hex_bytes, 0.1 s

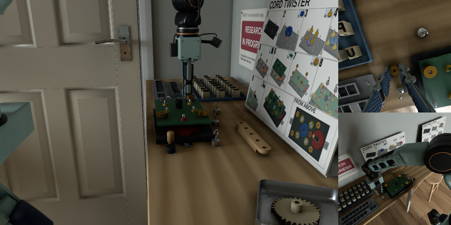R 50 236 875, -1 100 0, 9 0 -100, 22. Base. Camera 261, -1 30 95, 100 2 0

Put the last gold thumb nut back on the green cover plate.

7FF80079A800800800FF2800800800
